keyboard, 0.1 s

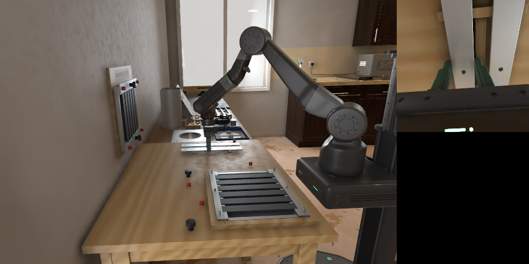R 40 439 1186, 0 100 0, -2 0 100, 37. Base. Camera 464, -1 29 96, 100 3 0

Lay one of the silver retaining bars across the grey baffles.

> r2 x10
